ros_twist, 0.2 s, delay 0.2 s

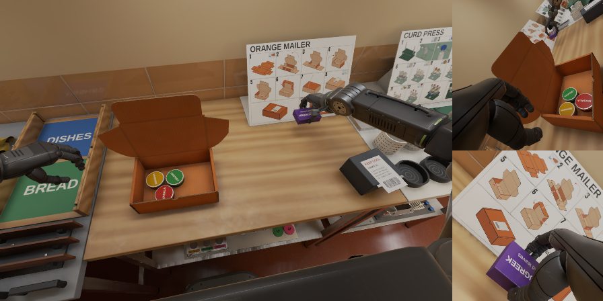R 608 -396 103, 13 0 -99, 99 3 13, 49, tips 13 8 105, 20 70 105, 5 70 105, -8 34 48, -18 33 44. L 402 283 235, 15 -14 -98, -66 73 -21, 24, tips 13 -22 104, 17 -58 105, 4 -58 105, -11 -58 102, -23 -60 92. Base. Head -10 54. Camera 125 -13 624, 58 -10 -81, -17 -98 0

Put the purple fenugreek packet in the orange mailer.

right_twist: {linear: {x: -0.117, y: 0.189, z: 0.016}, angular: {x: 0.00, y: 0.01, z: 0.44}}
right_gripper: {position: 0.034}
right_thumb: {thumb_x: 0.000, thumb_y: 0.000, thumb_z: 0.000}
right_index: {index_x: 0.000, index_y: 0.000, index_z: 0.000}
right_middle: {middle_x: 0.000, middle_y: 0.000, middle_z: 0.000}
right_ring: {ring_x: -0.005, ring_y: 0.007, ring_z: -0.007}
right_little: {little_x: -0.001, little_y: 0.005, little_z: -0.005}
left_twist: {linear: {x: 0.000, y: 0.000, z: 0.000}, angular: {x: 0.00, y: 0.00, z: 0.00}}
left_gripper: {position: 0.024}
left_thumb: {thumb_x: 0.000, thumb_y: 0.000, thumb_z: 0.000}
left_index: {index_x: 0.000, index_y: 0.000, index_z: 0.000}
left_middle: {middle_x: 0.000, middle_y: 0.000, middle_z: 0.000}
left_ring: {ring_x: 0.000, ring_y: 0.000, ring_z: 0.000}
left_little: {little_x: 0.000, little_y: 0.000, little_z: 0.000}
cmd_vel: {linear: {x: 0.000, y: 0.000}, angular: {z: 0.00}}
head: {pan: 0.00, tilt: 0.00}
